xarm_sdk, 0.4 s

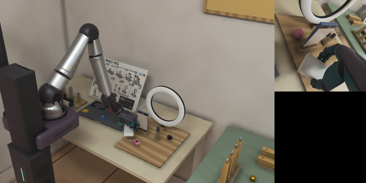R 400 -215 819, -1 -1 -100, 60 -80 0, 50, tips 15 12 124, 23 77 126, 6 77 126, -10 42 56, -22 42 51. Base. Camera -679 -1016 1781, 72 50 -47, 58 -81 2
arm.set_servo_cartesian([399.5, -215.1, 819.4, 179.9, 0.5, 37.2])
arm.set_gripper_position(439)
arm.move_thumb(15.5, 12.3, 124.3)
arm.move_index(23.4, 76.9, 125.5)
arm.move_middle(6.0, 77.0, 125.5)
arm.move_ring(-9.9, 42.2, 56.2)
arm.move_little(-21.9, 42.3, 51.0)
base.move(0.0, 0.0, 0.0)

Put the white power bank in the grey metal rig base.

arm.set_servo_cartesian([391.3, -118.6, 821.2, 179.8, 0.1, 51.5])
arm.set_gripper_position(310)
arm.move_thumb(16.9, 34.1, 120.5)
arm.move_index(22.6, 66.6, 124.1)
arm.move_middle(5.8, 66.0, 122.6)
arm.move_ring(-10.4, 41.7, 56.8)
arm.move_little(-21.4, 41.9, 51.2)
base.move(-0.1, -0.1, 0.0)
